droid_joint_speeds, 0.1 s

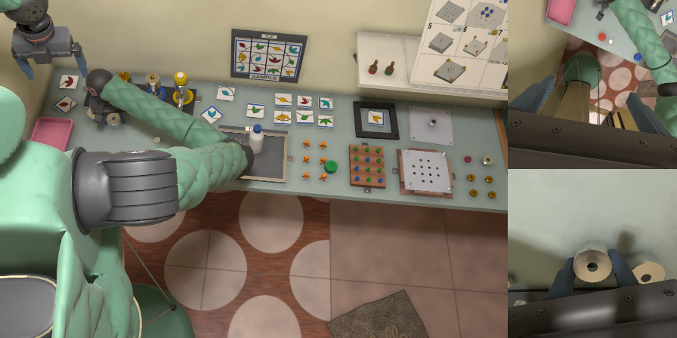R joints 33 26 -59 97 40 -93 54, 668 -51 824, 0 0 -100, -2 100 0, 50. L joints 164 -2 -140 135 -17 33 -126, 443 -37 1347, 0 0 -100, 0 -100 0, 110. Torso joints 897. Camera -303 -366 2200, 47 -10 -88, -11 -99 6

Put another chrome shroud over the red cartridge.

[0.07, 0.02, 0.10, 0.12, 0.09, -0.18, 0.08, 0.60, 0.00, 0.00, 0.00, 0.00, 0.00, 0.00, 0.00, 0.00, 0.001]
